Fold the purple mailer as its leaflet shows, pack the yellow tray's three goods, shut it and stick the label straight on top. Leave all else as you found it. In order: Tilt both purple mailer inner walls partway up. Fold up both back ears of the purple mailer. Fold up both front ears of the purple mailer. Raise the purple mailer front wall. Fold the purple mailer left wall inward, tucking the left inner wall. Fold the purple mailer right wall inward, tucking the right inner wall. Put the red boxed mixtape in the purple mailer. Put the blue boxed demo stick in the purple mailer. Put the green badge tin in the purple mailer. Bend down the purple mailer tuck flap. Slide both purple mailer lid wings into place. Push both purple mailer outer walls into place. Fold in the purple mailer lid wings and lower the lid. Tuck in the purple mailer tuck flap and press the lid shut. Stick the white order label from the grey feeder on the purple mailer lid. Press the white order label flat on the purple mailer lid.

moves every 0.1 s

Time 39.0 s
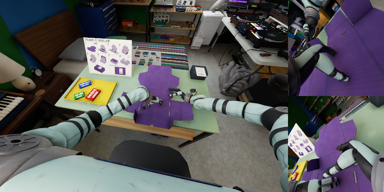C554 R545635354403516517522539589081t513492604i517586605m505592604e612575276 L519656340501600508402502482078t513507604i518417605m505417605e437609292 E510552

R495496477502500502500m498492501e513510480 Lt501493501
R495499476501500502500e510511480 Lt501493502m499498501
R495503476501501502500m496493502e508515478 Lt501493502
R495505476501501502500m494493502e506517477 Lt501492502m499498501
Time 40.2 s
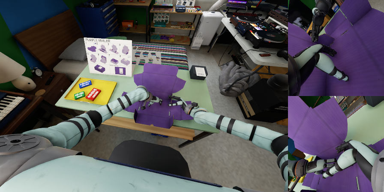C554 R542635337403511519522532592078t513492604i517586605m505579606e619586260 L519656341500600508402502482076t511505604i518417605m503416605e438609293 E510552

Rm491513497 L499495501t502490500i500510500m501508500
R500506500m491513497 L500486499500500500500t501487500i500513500m501511500
Rm490513497 L499482487505502497500t500488500i500512500m500511500e488506489
Rm489513497 L497485474511504495500t500488500i500513500m500512500e480514476
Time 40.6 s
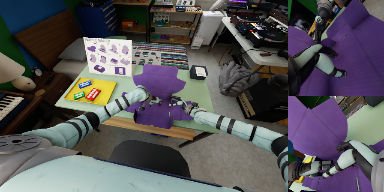C554 R542635337403511519522531592081t513492604i517586605m506584606e618586258 L519651336503599514401505484051t513492604i518430605m503427605e435609290 E510552

Rm489512496 L495488468514506494500t500487500i500512500m500512500e477515471
Rm488512496 L496490465514507493500t500488500i500511500m500512500
R500506498m488510496 L496491465514507493500t500497500i500505500
Rm487509496 L498494465514507493500t500497500i500503500m500506500
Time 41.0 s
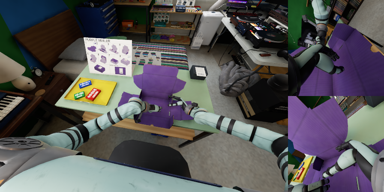C554 R542635337403511519522531592081t513492604i517586605m505588605e619586259 L518646322515593534402517496028t513481605i518442605m503439606e425615278 E510552

R500506499 L503500463514507492500t500500499m500501500
L508505461514507492500t501488497i500509498m500504498
R500506499m487508497 L509507460514507492500t500498500i500501500m500502500
L509508461514507492500t500494499i500504499m500503499
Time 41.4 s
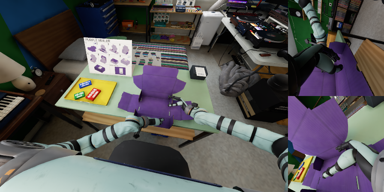C554 R542635336403512519522531593081t513492604i517586605m503588605e619586258 L521648305530581551405528512019t513476603i518446605m503443605e420620261 E510552

L510510463513507492500t501488497i500507498m500506499
R500507500m488507497 L512514467512506494500t500502501i500497501m500500501
R500507500m489507497 L518525477510503497500i500495501
Rm489507497 L522535489507501499500m500497501
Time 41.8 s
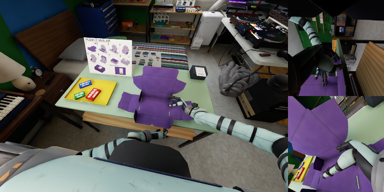C554 R542635336403512519522531592081t513492604i517586605m502588605e619587259 L528657293539568562408532523019t513476604i518444605m503444606e422622248 E510552

R501507500 L517534499
R500507500 L510527508t500502500
Rm490507497 L506515516500500500500
L503503519
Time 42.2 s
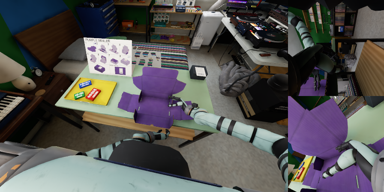C554 R542635336403511519522531592081t513492604i517586605m502587605e619587258 L532666296539567563408531524023t513478604i518443605m503443605e429623249 E510552

Rm491507497 L501491513498500500500
L500481506496500500500
R500506500 L501477504496500500500
L501476507496500500500m500499500
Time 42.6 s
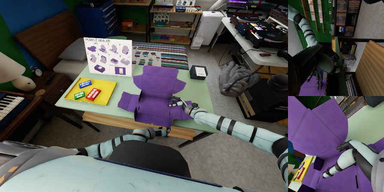C554 R542634336403511519522531593081t513492604i517586605m503590605e619587258 L533659299539570560408532523023t513479604i518443605m504444605e428623254 E510552

L501477510495500500500
Rm490504499 L502477512495500500500m499499500e501498513
Rm490502499 L503479516494499500500e503498515
Rm489500500 L504481518494499499500
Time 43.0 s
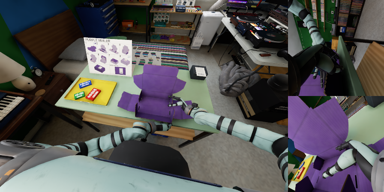C554 R542635336402512519522531593081t513492604i517586605m504592604e619586259 L534650303539574555408534521023t513478604i518443605m504443605e427622260 E510552

Rm490499500 L504484521494499499500
Rm489499500 L503486523494499500500m498499500
Rm489499499 L503489524494499500500m498499500
R499507498497501502500 L503493522495500499500
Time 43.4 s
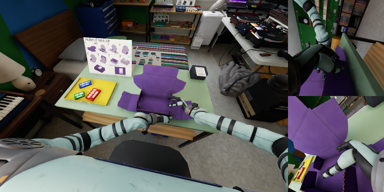C554 R542635336403511519522531593081t513492604i517586605m504589605e619586258 L535645311540578548408536517023t513478604i518443605m503444604e428619270 E510552

R498509497503504501500m489499499 L502496514
R497511497508506500500 L501497506m499498501
R496512496511507500500 L500498503500499500500m499497502
R497512497511508501500
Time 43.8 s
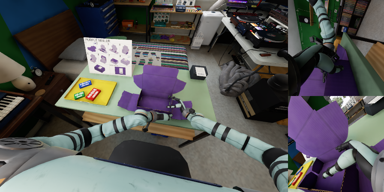C554 R541637336405509529530513595081t513492604i517586605m503588605e615596251 L535645313540578547408537517022t513478604i518443605m503444604e428618274 E510552

R498513498511507501500m491500499 Lm499496502
R498514498512505501500
R499514498512503501500
R500514498511502501500 Lm500496502
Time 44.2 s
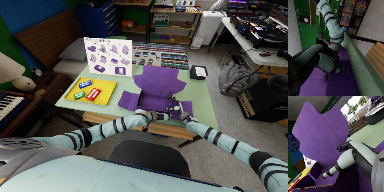C554 R540640335407503536535491593081t513491604i517586605m502589605e609603249 L535645313540578547408537517023t513478604i518443605m503443605e428618274 E510552

R500511498505501502500m492499500 Lm500495502
Rm493498500
Rt497500500
Rt496499500m494498500
Rm494498500 L499499501t500504500i500497500m499492501
R499507499t495499499 L491496494t500509500i500491500m499485500
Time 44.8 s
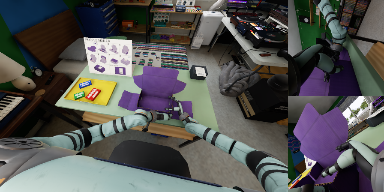C554 R540640335407502536536487593081t516493604i517586605m502588605e607604250 L535645313540578548408537517025t513479604i518442605m503441606e428618274 E510552

R499507499498500502500m494498500 L480493488499499500500t500514500i500486500m499480499
R498507498t494498499m494498500 L467489494494494497500t500517500i500483500m500483498
Rt493498499 L457485504489490495500m501491499
Rt493497499 L453484509487489494500m501498500
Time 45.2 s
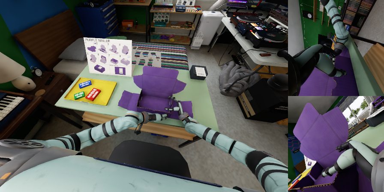C554 R540640336407502536536487593081t515492604i517586605m503588605e607604250 L521640311539581544409541506059t513495605i518425605m503421605e416617267 E510552

Rt492498499m495498501 L454484510487488493500t500504500
R498507498 L458486512488488493500e470489482
L462489514488488494500
R498507499t492499499 L466491517487488494500
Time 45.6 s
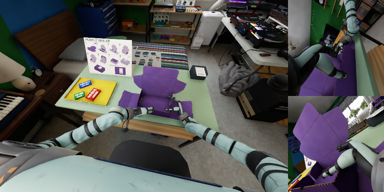C554 R540640335407502536536488592081t514491604i517586605m503589605e607605250 L503634315541584535415549482064t513499604i518423605m503422605e402611260 E510552

Rt495501500m498498500 L469492519487488494500
R497507499t498505501i500498500m500498500 L470493520487488494500
Rt499510502i500495501m500496500 L470493520488488494500
Rt498510502m499495500 L470492520488488494500
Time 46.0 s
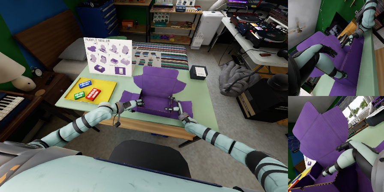C554 R540641335407502536536488593080t516494605i517584606m505588605e606605250 L491632322543586527424551460064t513499604i518423605m503422605e394606259 E510552

Rt497504501i500501500m498497501 L471493519488488494500
R497505499t496499500i500505499 L471496520488488494500
Rt496496499 L471498521487488493500
Ri500504499m497499500 L471502524487488493500e493493500
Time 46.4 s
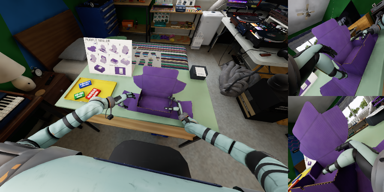C554 R540641335407502536536489593074t517498606i517582606m506588605e606605250 L478629330547586519438548438064t513499604i518423605m503422605e388600259 E510552

R496505500t496497499i500503499 L472505526488488494500e496495502
R497505499 L472506525488488495500e495493505
R498505498t495497499 L472505525488488495500
L473505525488488494500
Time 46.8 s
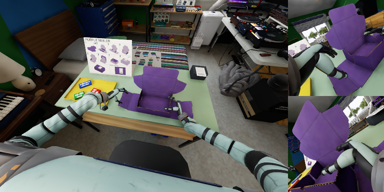C554 R539641335407502536536489593077t518496605i517583606m507588605e606605249 L464632342554584510457538418064t513499604i518423605m503422605e386597261 E510552

R499505498t495497499i500503499 L473506525488488494500
R498505498 L472506525487488494500
L474511522488487495500
L481527514489486497500
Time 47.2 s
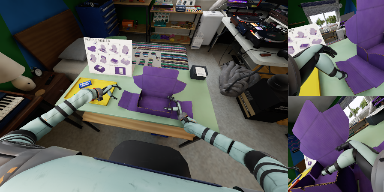C554 R539641336407502536536489593079t518494605i517584606m507588605e606605249 L452635352561579505477524406064t513499604i518423605m503422605e386594265 E510552

R499505498 L490541505490487499500
L501541500493490500500
R499505498 L508534498495494501500
L507519498498497501500
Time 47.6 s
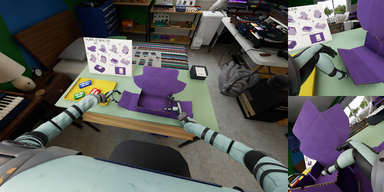C554 R538641336407502536536489593079t518494605i517584606m507588605e606605250 L451652353561579504492512401064t513499604i518423605m503422605e392601265 E510552

hold
hold
hold
hold
L501499500
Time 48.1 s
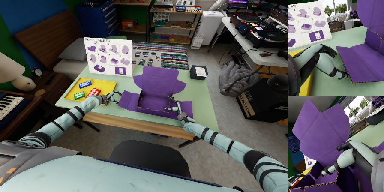C554 R538641336407502536536489593079t518494605i517584606m507588605e606605250 L451654353561579505493512401064t513499604i518423605m503422605e393602264 E510552

hold
L501499501
hold
hold
L502499499
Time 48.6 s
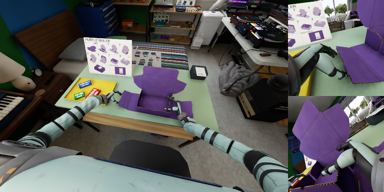C554 R538641336407502536536489593079t518494605i517584606m507588605e606605250 L452654353561579505492512401064t513499604i518423605m503422605e393602265 E510552

L510497498
L518496497
L521498496
L522501495
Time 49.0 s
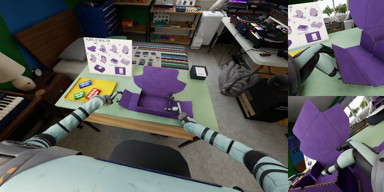C554 R538641336407502536536489593080t518494605i517584606m507588605e606605250 L459654352561579505493512401064t513499604i517423605m503422605e396606264 E510552

L522502495
L520501496
L515491497
L510481498
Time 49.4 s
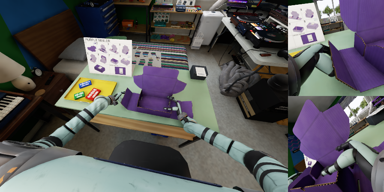C554 R538641336407502536536489593080t518493605i517584606m507588605e606605250 L466652350561579505492512401064t512499604i517423605m503422605e401610262 E510552

L509477497t500499500
L512476497501501500500
L515478497503504500500t502500500i501500500
L517479497504506500500t504500500
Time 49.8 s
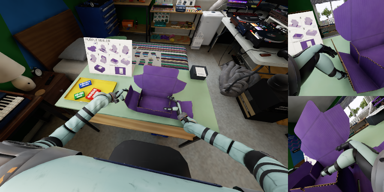C554 R538641336407502536536489593081t518493604i517584606m507588605e606605250 L471642349561579505489515402064t511498604i517422605m503422605e402610262 E510552

R500505498 L518482497506508500500
L519485497507511500500
L516491498507514500500t502500500
L511497500507516500500t500501500e489483521
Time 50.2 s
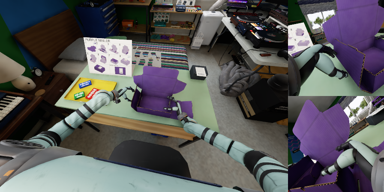C554 R538641336407502536536489593079t518493605i517584606m507588605e606605250 L478637348561579502472525407064t514498604i518422605m503422605e400607267 E510552

L508499502507516500500t499501500i501501501
L507499502507516500500
L506499502507516500500t499500500
L505499502507515500500i501502500
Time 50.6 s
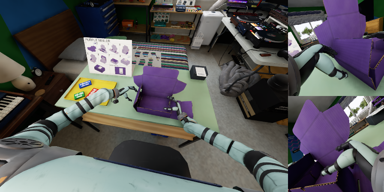C554 R538641336407502536536489593079t518494605i517584606m507588605e606605249 L481638349561579497451534420065t513499604i518422606m503422605e396599277 E510552

L505499501508515499500
L506499500508516499500i500502500
L507499500508516499500
L508499500508516499500
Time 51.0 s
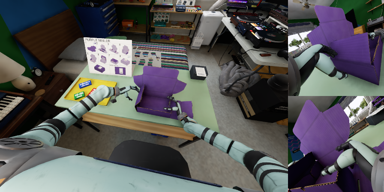C554 R538641336407502536536489593079t518494605i517584606m507588605e606605249 L483638349561579492435544439064t513499604i518424606m503422605e402603279 E510552

L508498499508515499500
L509498499509515499500
L510499499509515499500i500499500
L512499498509514500500
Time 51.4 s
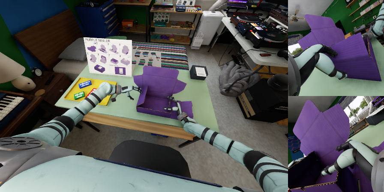C554 R538641336407502536536489593079t518494605i517584606m507588605e606605249 L487637349560579489424553461063t513499604i517424606m503422605e408605283 E510552

L514499497509514501500
L516500495509514502500i501498499
L520500493509512503500
L523500491508510503500
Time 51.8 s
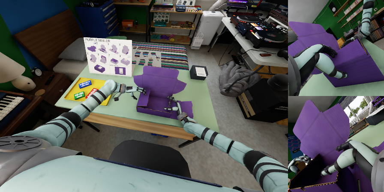C554 R538641336407502536536489593079t518494605i517584606m507588605e606605249 L494638347556582489418555484064t513499604i518422605m503423605e414605288 E510552

L515500494505507502500
Li499500500
hold
L501500499
